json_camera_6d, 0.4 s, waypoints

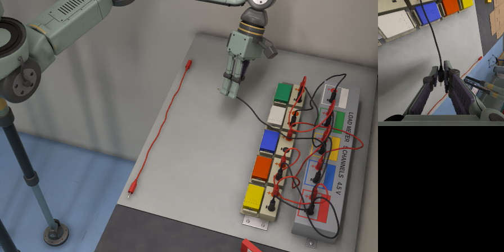R 111 -92 1363, -27 91 32, -62 10 -78, 12. Base. Camera 1084, -1 -64 -77
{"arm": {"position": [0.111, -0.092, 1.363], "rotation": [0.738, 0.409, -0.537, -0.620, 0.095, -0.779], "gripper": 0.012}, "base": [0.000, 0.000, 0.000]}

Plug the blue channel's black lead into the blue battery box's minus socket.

{"arm": {"position": [0.124, -0.097, 1.326], "rotation": [0.869, 0.117, -0.480, -0.461, -0.157, -0.873], "gripper": 0.010}, "base": [0.000, 0.000, 0.000]}
